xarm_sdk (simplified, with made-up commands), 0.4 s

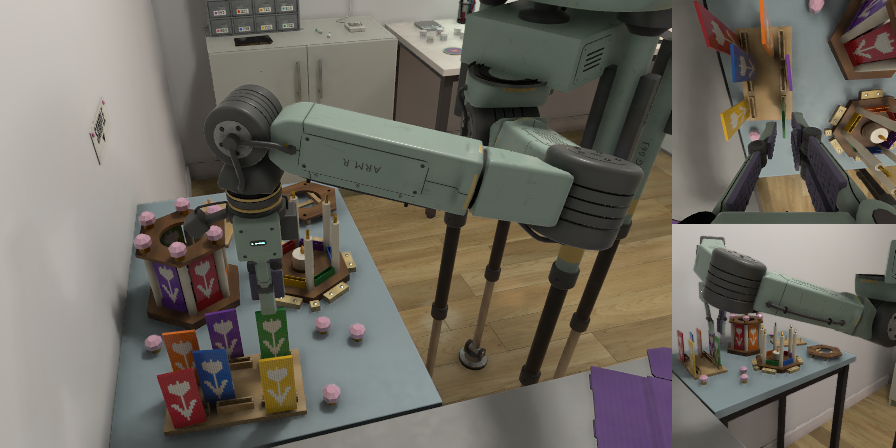R 711 -11 147, 0 1 -100, -55 -83 0, 18. Base. Camera 958 420 617, -53 -61 -59, -76 66 -1
arm.set_servo_cartesian([710.8, -11.1, 147.2, -179.9, 0.4, -33.5])
arm.set_gripper_position(130)
base.move(0.0, 0.0, 0.0)

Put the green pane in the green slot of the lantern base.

arm.set_servo_cartesian([710.2, -10.6, 138.8, -179.9, -0.2, -32.4])
base.move(-0.1, 0.0, 0.0)
